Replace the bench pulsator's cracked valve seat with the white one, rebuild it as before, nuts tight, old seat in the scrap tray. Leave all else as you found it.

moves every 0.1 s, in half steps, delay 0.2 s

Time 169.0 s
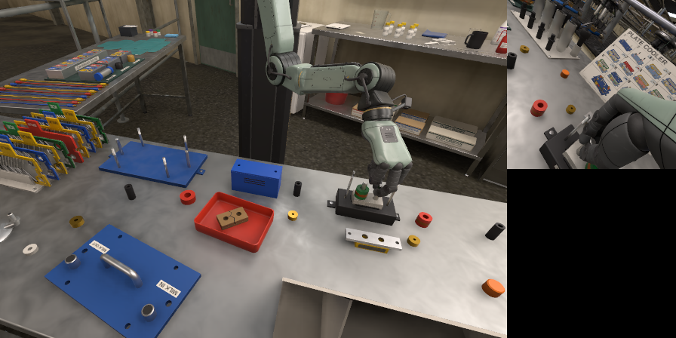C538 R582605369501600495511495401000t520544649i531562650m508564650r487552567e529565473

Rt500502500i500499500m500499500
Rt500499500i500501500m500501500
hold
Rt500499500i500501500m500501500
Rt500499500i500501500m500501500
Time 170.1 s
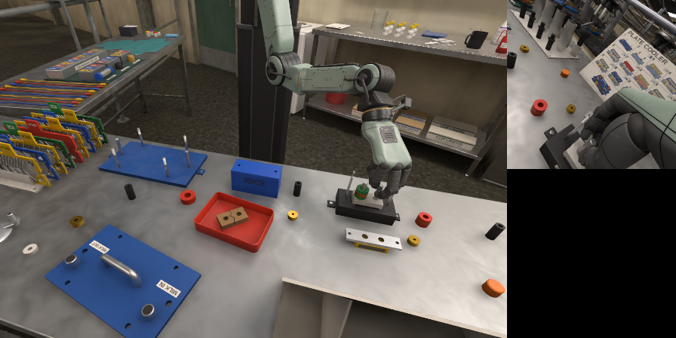C538 R582605369501600495511495401024t520534649i531578650m508578649r487549573e529565473

Rt500489500i500509500m500510500
Ri500507500m500508500
Rt500497500
hold
hold
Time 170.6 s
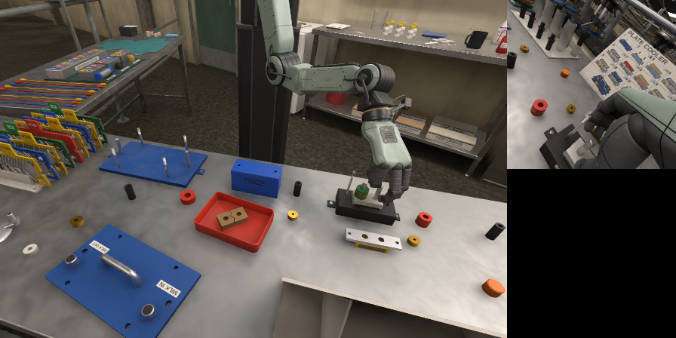C538 R582605369501600495511495401049t520521649i531589650m508590650r487548579e529565473

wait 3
R503500500
R519494495
R541488486502498499500
R564484477503496500500
R579486473504496502500
R582498473504496502500
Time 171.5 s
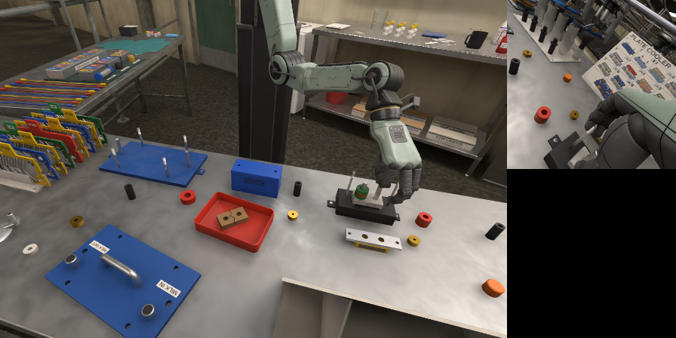C538 R593603365501600497513497401050t520522649i531590650m508591650r487548579e534562467

R579514476503496500500
R570530478502496499500
R560542481502496499500
R537548488
R516544494
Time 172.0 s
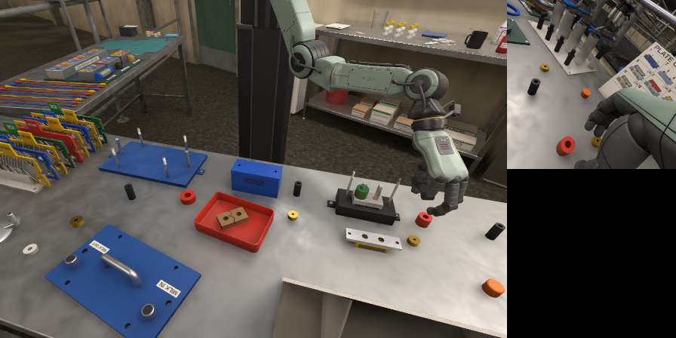C538 R611609360500600500516500401050t520522649i531590650m508591650r487548579e548552456

R503528500
hold
hold
hold
R500514500t500503500i500497500m500498500
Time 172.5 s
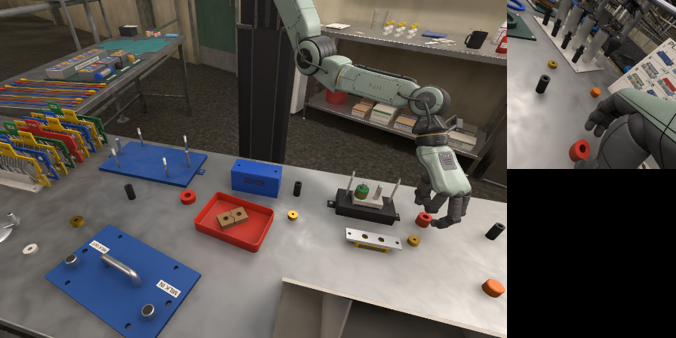C538 R613615359500600500516500401050t520522649i531590650m508591650r487548579e549550455

R499526498t500506500i500494500m500495500
R499530498m500495500
R500526500t499505500i500494500m500495500
R498520501t499504500i500494500m500495500
R500512500t500504500i500494500m500495500
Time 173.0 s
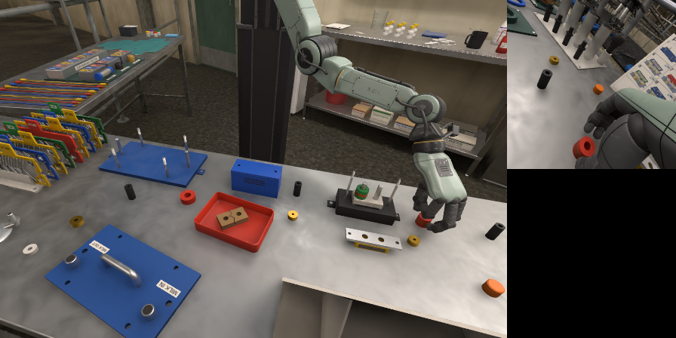C538 R613621359500600500516500401038t520527649i531584650m508586650r487548579e550549454

Rt500504500i500494500m500495500
Rt500504500i500494500m500495500
Rt500504500i500494500m500495500
Rt500499500i500498500m500495500
Rt500499500m500495500
